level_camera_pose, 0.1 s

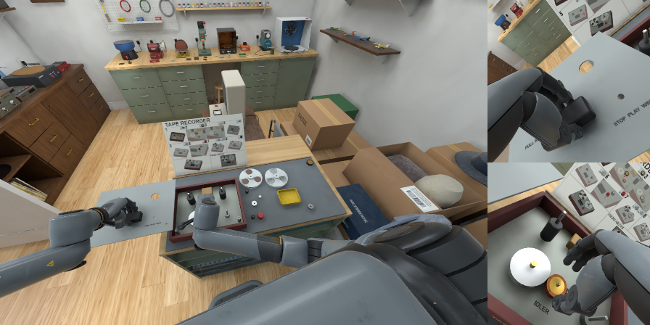R -159 672 305, 0 100 0, -29 0 96, 50, tips 17 13 124, 27 80 125, 6 80 125, -13 40 67. L -428 600 252, 0 100 -1, 19 -1 -98, 29, tips 18 -23 123, 26 -69 125, 6 -69 124, -15 -68 121. Base. Head -19 49. Camera 754, 0 75 66, 100 0 0
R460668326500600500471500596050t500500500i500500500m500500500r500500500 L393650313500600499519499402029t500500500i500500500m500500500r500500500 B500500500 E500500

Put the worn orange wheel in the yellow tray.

R461668326500600500471500596050t500500499i500501500m500501500 L393650313499600500519500402014t507450474i497533486m500518491r500508497
